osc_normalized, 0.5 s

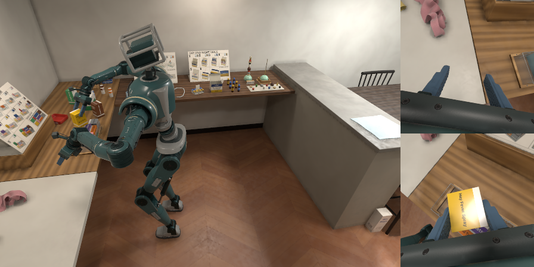R 524 -49 1010, 32 52 -79, 85 -52 0, 56. L 411 349 993, 63 -9 -77, -14 -99 0, 66. Base. Camera -283 1212 1776, 2 -81 -58, -100 -3 1

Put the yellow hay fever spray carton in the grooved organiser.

[-0.184, 0.276, -0.027, -0.002, -0.002, 0.574, 0.17, 0.000, 0.000, 0.000, 0.000, 0.000, 0.000, -0.20, 0.000, 0.000, 0.000]
